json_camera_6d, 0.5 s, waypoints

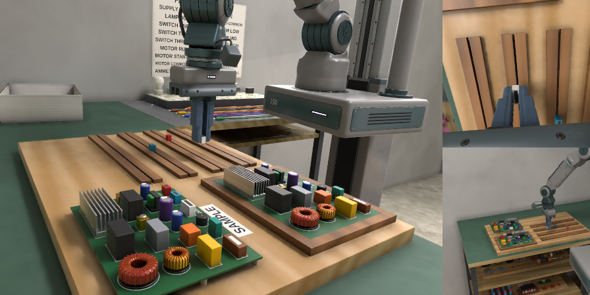R -37 -23 628, -6 96 27, -82 10 -56, 7. Camera 216, 6 -96 -26
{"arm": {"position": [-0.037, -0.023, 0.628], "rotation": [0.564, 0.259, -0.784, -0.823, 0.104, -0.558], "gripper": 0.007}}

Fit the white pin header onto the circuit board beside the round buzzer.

{"arm": {"position": [0.091, -0.010, 0.532], "rotation": [0.566, 0.260, -0.783, -0.822, 0.106, -0.559], "gripper": 0.000}}
